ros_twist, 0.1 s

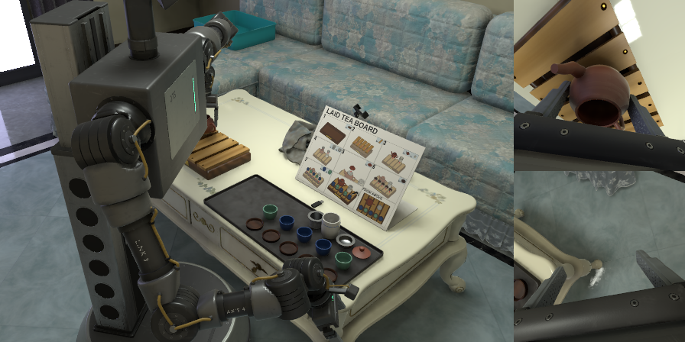R 559 -188 547, 47 14 -87, 13 -99 -9, 110. L -67 740 558, 2 -19 -98, 99 15 -1, 86. Base. Camera 522 -1008 1505, -17 82 -54, 98 21 0

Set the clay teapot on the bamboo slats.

right_twist: {linear: {x: 0.000, y: 0.000, z: 0.000}, angular: {x: 0.00, y: 0.00, z: 0.00}}
right_gripper: {position: 0.110}
left_twist: {linear: {x: -0.036, y: 0.028, z: -0.046}, angular: {x: -0.02, y: -0.02, z: -0.02}}
left_gripper: {position: 0.080}
cmd_vel: {linear: {x: 0.000, y: 0.000}, angular: {z: 0.00}}
